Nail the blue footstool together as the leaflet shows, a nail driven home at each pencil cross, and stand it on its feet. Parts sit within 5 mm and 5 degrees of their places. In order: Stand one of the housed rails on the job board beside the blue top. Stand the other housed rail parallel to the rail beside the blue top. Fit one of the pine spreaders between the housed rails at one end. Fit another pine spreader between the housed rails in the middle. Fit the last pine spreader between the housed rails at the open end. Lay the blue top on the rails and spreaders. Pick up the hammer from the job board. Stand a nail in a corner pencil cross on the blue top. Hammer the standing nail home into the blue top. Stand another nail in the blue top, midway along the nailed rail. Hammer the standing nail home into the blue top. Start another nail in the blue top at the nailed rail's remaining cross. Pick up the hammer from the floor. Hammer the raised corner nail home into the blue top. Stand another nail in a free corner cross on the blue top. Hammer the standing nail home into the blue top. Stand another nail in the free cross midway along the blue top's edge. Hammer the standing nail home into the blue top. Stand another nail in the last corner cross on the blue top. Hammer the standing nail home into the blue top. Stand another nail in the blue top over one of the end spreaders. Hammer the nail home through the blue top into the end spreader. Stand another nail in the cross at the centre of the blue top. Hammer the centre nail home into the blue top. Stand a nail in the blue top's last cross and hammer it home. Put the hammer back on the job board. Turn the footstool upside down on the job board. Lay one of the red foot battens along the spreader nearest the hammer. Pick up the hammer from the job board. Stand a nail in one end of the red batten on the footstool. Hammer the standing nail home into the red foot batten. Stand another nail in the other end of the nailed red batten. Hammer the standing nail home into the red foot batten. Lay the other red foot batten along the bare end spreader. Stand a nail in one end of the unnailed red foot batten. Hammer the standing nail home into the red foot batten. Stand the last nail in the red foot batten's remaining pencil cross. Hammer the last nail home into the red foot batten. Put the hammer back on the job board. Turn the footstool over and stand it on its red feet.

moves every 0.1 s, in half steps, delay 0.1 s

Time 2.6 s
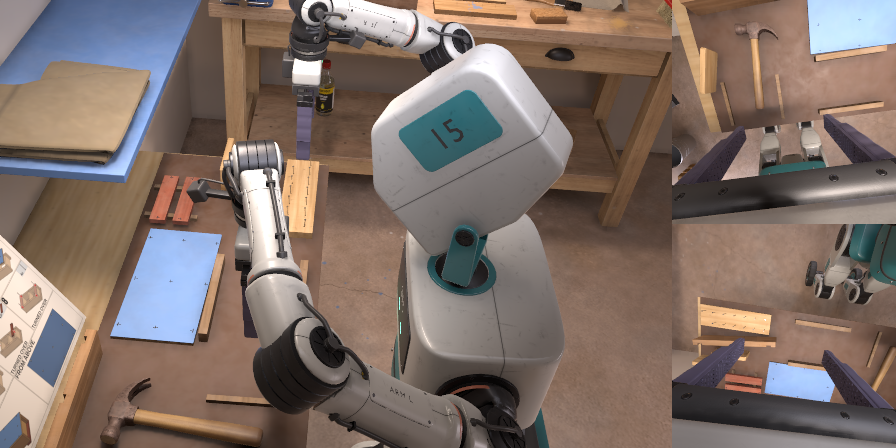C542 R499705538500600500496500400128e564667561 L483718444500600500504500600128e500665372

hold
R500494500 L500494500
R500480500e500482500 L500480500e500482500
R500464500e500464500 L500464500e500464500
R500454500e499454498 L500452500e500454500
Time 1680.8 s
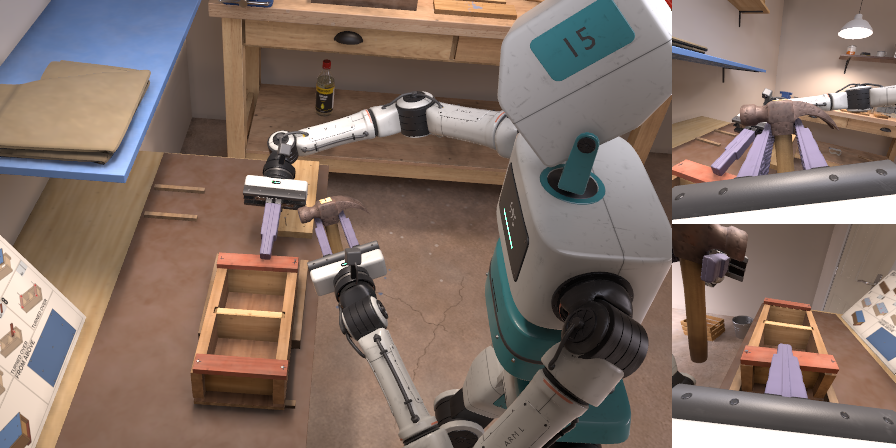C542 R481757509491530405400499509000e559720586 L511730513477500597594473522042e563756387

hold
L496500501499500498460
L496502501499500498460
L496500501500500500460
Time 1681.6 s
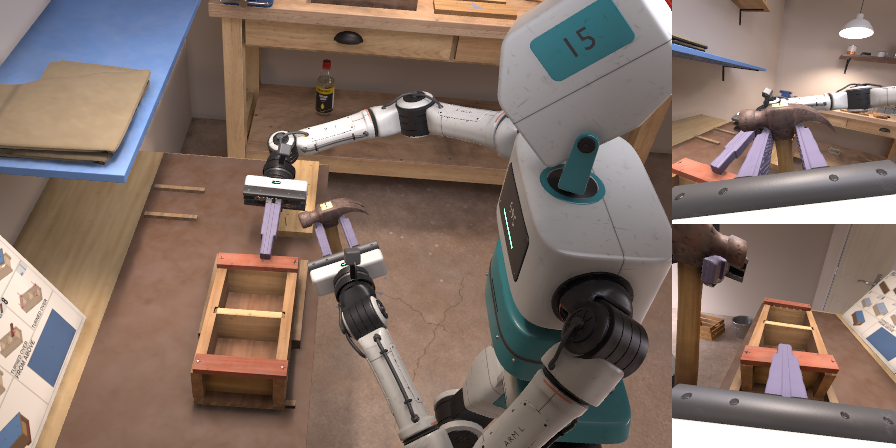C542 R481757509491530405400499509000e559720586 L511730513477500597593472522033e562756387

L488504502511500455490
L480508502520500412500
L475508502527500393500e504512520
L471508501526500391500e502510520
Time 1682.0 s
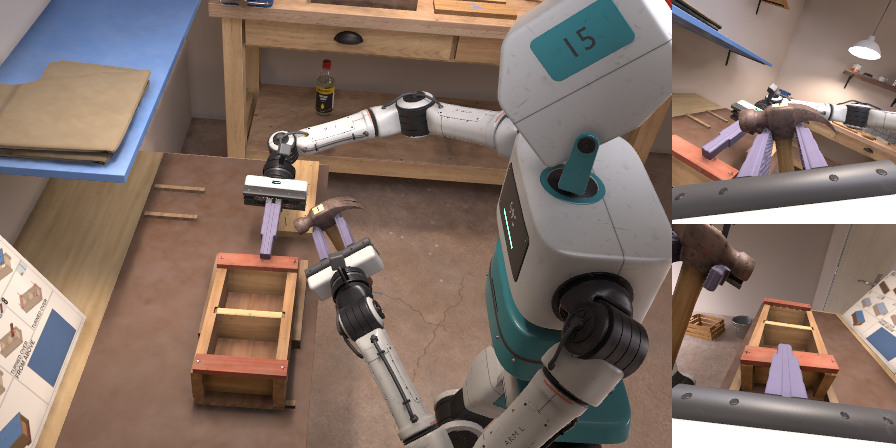C542 R481757509491530405400499509000e559720586 L508731513477500597572432517033e563758390

L463512503526500391500e500508525
L457516503524500398500
L469510501515500436500
L487502500505498477500
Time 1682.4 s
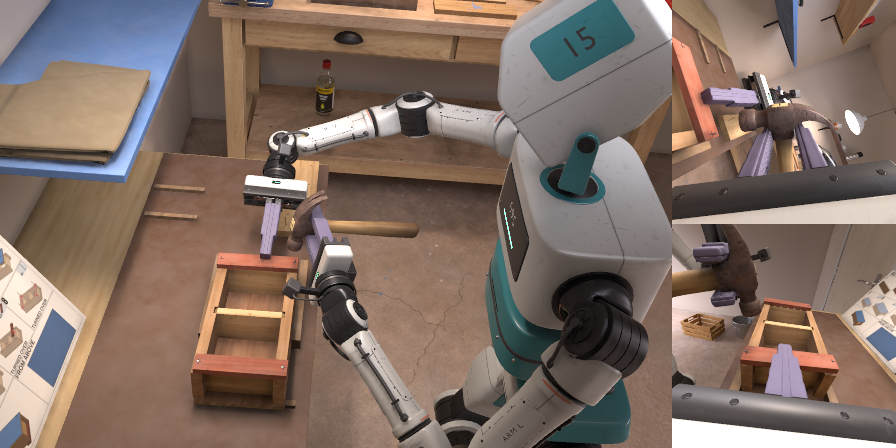C542 R481757509491530405400499509000e559720586 L501734513477500597503400501033e563760395

hold
hold
L498470501525504511500e529530539
L496438499549506522500e564558597
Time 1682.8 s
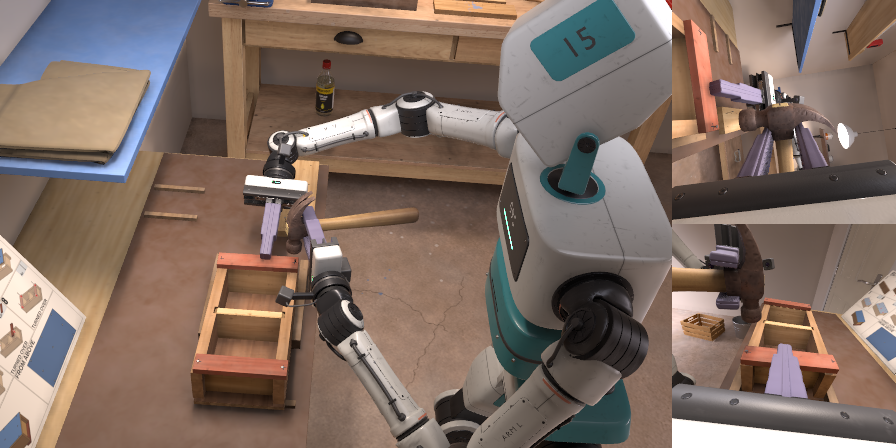C542 R481757509491530405400499509000e559720586 L501733513477498597501400498033e565762398

L494438494551502522500e567552619
L494464495529498512500e540524573
L491532505501498491500
L481676521471500448500
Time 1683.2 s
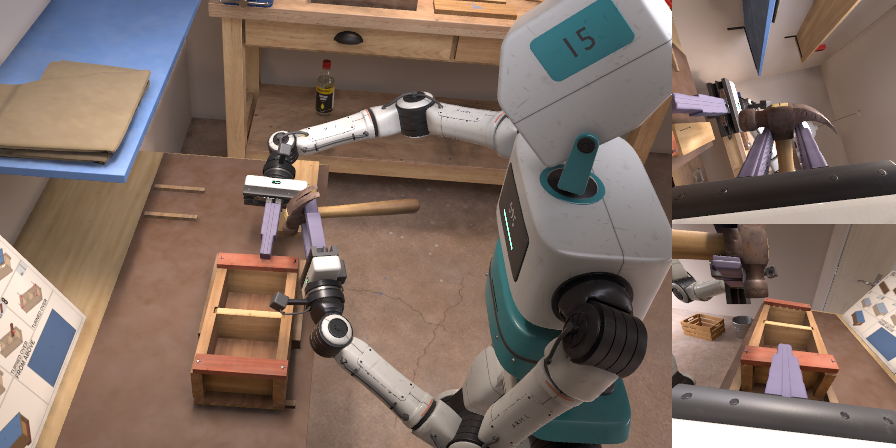C542 R481757509491530405400499509000e559720586 L500723512480468593512405470033e575769413

L482716523465500438500
L500498500503500501500
L514352485525502551500
L506340486529500545500
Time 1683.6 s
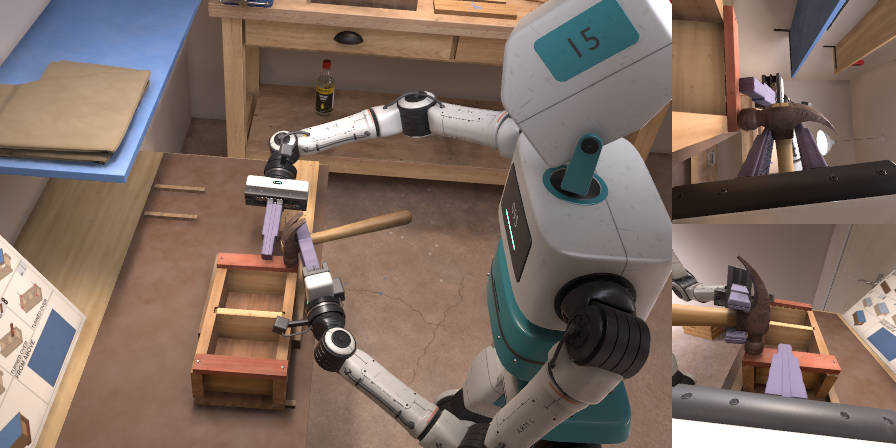C542 R481757509491530405400498509000e559720586 L499738514477478595500403478032e576770413

L499480498503500503500
L483670518474500450500e515506468
L480712523466500439500e512504465
L499494498503500503500e502500499
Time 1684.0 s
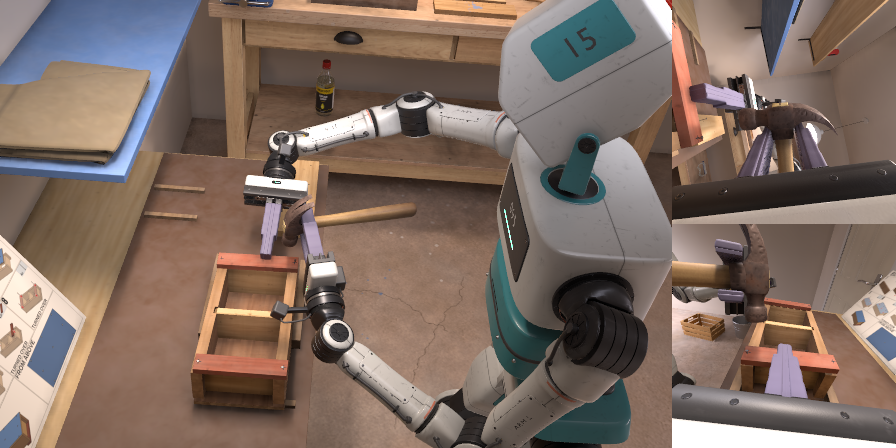C542 R481757509491530405400499509000e559720586 L499744515476483596491402481033e577770411

L512352486520500548500
L506338486528500543500
L501478497504500505500
L483670518474500452500
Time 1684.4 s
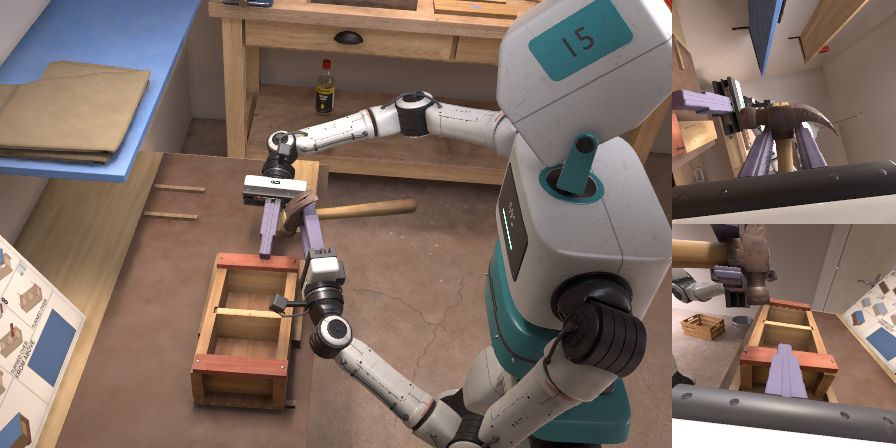C542 R481757509491530405400498509000e559720586 L500724513481469593511405471032e575769413

L480712523466500439500
L497496499503500501500
L514350483525500551500
L507338483529500545500
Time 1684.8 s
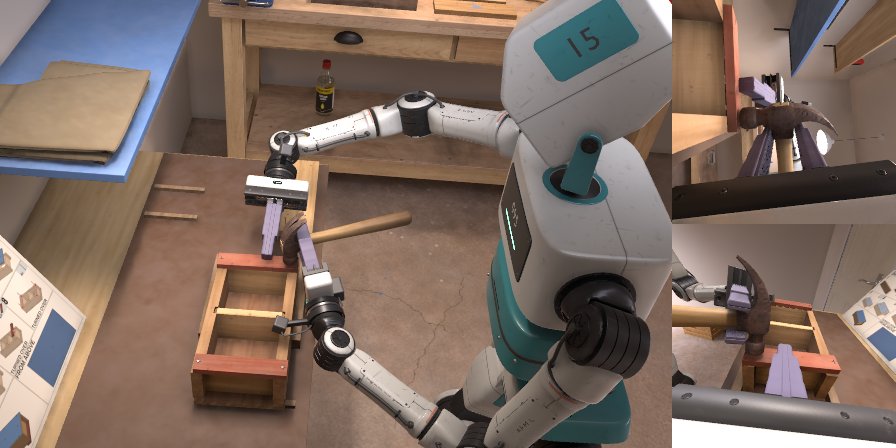C542 R481757509491530405400498509000e559720586 L499738514477478595499403478032e576769413

L501478497504500505500
L483670518474500452500e514506466
L480712523466500439500
L497494499503500501500
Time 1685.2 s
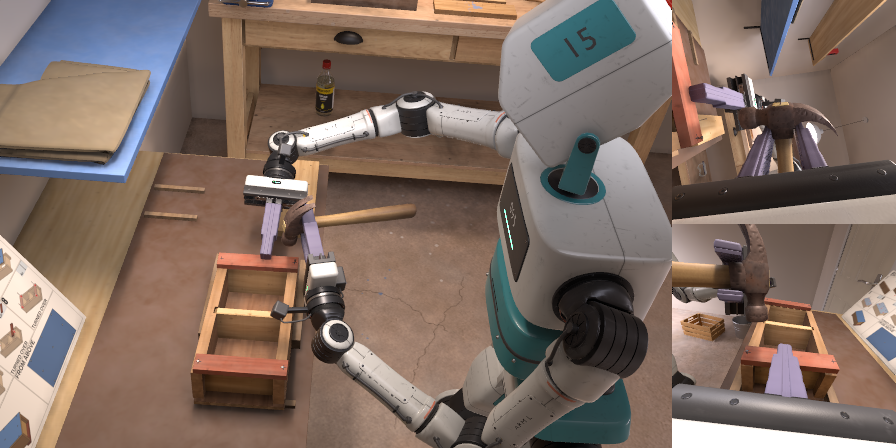C542 R481757509491530405400499509000e559720586 L499744515476483596492402481033e576770410

L512350484520498548500
L505338484527500544500
L501480497504500505490
L483672518474500452490
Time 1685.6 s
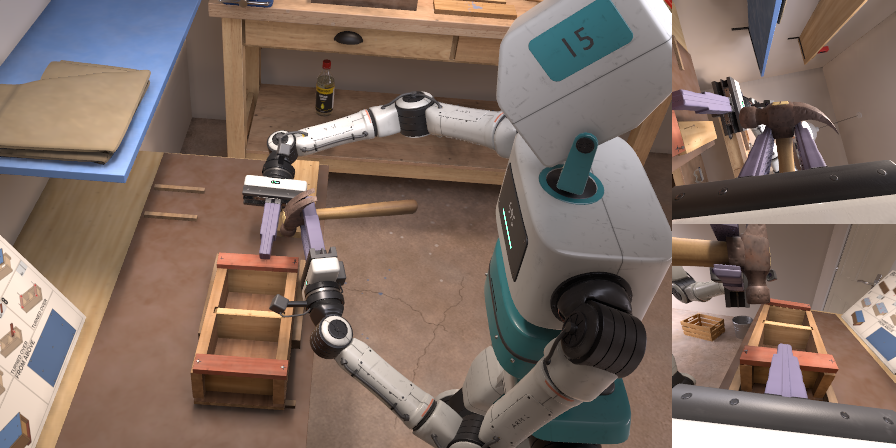C542 R481757509491530405400498509000e559720586 L500724512481469593512405471031e575769413

L480712523466500439490
L498492501503500501500e499498498
L511350482521498548500e484494516
L507338481528500543500
